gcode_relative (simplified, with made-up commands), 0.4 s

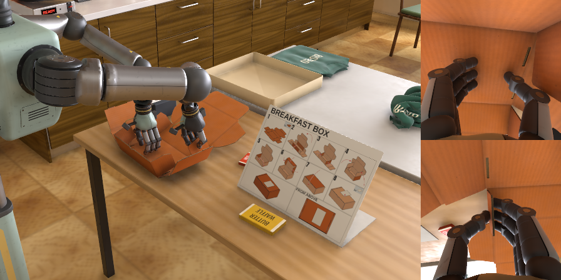R 623 -115 71, 24 5 -97, 2 100 6, 0, tips 0 -8 145, 23 9 147, 0 8 147, -23 7 146. L 530 75 20, 0 0 -100, 6 100 0, 45, tips 0 32 145, 23 -30 146, 0 -31 146, -23 -31 146. Base. Camera -434 -1274 1011, 60 62 -51, 72 -70 0

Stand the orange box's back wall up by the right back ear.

T1 G91 G1 X-34.8 Y2.3 Z-6.5 A-0.1 B-2.4 C-0.1 S0.0
T1 M100 (index) 0.0 -0.9 -0.4
T2 G91 G1 X-0.2 Y-0.3 Z0.1 A0.0 B0.0 C0.0 S48.3
